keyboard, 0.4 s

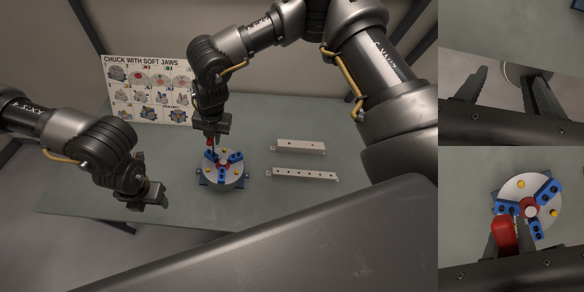R -19 493 363, 1 100 3, 97 -1 -23, 17. L -199 539 162, 0 100 0, 100 0 -9, 69. Base. Head -17 56. Camera 1512, 0 82 57, 100 0 0

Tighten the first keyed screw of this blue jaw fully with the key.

R> d3 s1 e24 x17
